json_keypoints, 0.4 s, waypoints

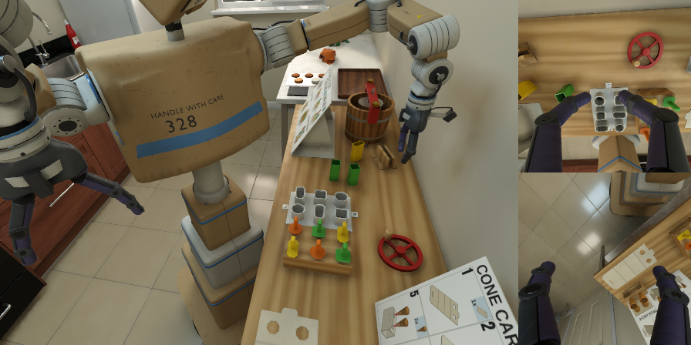R 344 -301 452, 0 0 -100, 0 100 0, 126, tips 0 -74 146, 0 74 147. L 388 448 270, 0 0 -100, 69 -72 0, 35, tips 0 26 146, 0 -26 147. Base. Camera 703 -212 760, -66 39 -65, 55 83 -6
{"right": {"points": [343.9, -301.2, 572.5, 343.6, -374.2, 452.4, 343.6, -228.1, 452.5], "thumb": [0.0, -74.4, 146.1], "index": [0.0, 73.7, 146.7]}, "left": {"points": [388.1, 447.4, 390.3, 407.5, 427.5, 270.3, 369.2, 467.6, 270.3], "thumb": [0.0, 26.2, 146.4], "index": [0.0, -25.8, 146.5]}, "base": [0.0, 0.0, 0.000]}

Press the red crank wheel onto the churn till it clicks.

{"right": {"points": [343.3, -301.7, 572.5, 343.1, -374.9, 452.6, 343.1, -228.8, 452.4], "index": [0.0, 73.6, 146.8]}, "left": {"points": [387.5, 446.8, 390.8, 407.1, 426.9, 270.9, 368.7, 467.1, 270.8], "thumb": [0.0, 26.2, 146.5], "index": [0.0, -25.5, 146.4]}, "base": [35.4, -45.7, -0.063]}
